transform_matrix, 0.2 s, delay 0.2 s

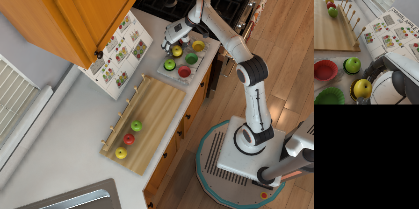R 575 -314 62, 1 1 -100, 82 58 1, 47, tips 21 32 176, 34 101 178, 9 100 177, -14 60 80, -31 60 72. Base. Camera 274 475 1460, 19 -30 -93, -93 -35 -8
matrix: -0.577 0.817 0.006 0.575 0.817 0.577 0.013 -0.314 0.007 0.012 -1.000 0.062; gripper: 0.047; thumb: 0.021 0.032 0.176; index: 0.034 0.101 0.178; middle: 0.009 0.100 0.177; ring: -0.014 0.060 0.080; little: -0.031 0.060 0.072
base: 0.000 0.000 0.000

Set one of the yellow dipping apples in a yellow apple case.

matrix: -0.577 0.817 0.008 0.575 0.817 0.577 0.012 -0.314 0.005 0.013 -1.000 0.058; gripper: 0.033; thumb: 0.022 0.041 0.175; index: 0.033 0.094 0.177; middle: 0.009 0.096 0.176; ring: -0.015 0.061 0.079
